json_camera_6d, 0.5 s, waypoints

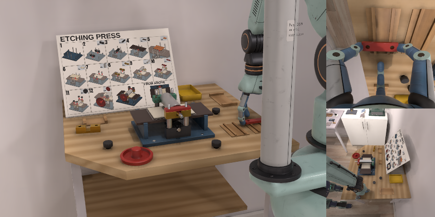R 292 27 1191, 2 93 36, -97 -6 23, 66, tips 0 -51 146, 40 25 147, -22 13 143. Base. Camera 482, -2 -93 -36
{"arm": {"position": [0.292, 0.027, 1.191], "rotation": [-0.233, 0.352, -0.907, -0.972, -0.061, 0.226], "gripper": 0.066, "thumb": [0.000, -0.051, 0.146], "index": [0.040, 0.025, 0.147], "middle": [-0.022, 0.013, 0.143]}, "base": [0.000, 0.000, 0.000]}

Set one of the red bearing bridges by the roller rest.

{"arm": {"position": [0.292, 0.027, 1.191], "rotation": [-0.244, 0.360, -0.901, -0.969, -0.064, 0.237], "gripper": 0.095, "thumb": [0.000, -0.065, 0.147], "index": [0.053, 0.031, 0.147], "middle": [-0.043, 0.025, 0.146]}, "base": [0.000, 0.000, 0.000]}
